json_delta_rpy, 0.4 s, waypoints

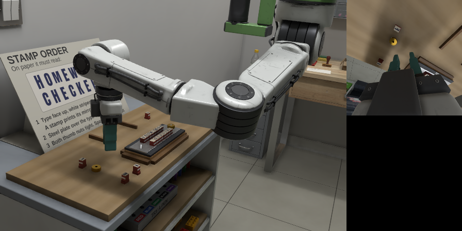R 699 328 82, 0 -1 -100, 69 -72 0, 29. Base. Camera 184 1010 487, 42 -84 -35, -88 -47 7

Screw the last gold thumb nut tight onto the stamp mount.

{"arm": {"position": {"x": 7.2, "y": 40.3, "z": -11.6}, "rotation": {"roll": 0.1, "pitch": 0.2, "yaw": 36.8}}, "base": {"forward": 0.2, "left": 0.0, "turn_left": 0.0}}
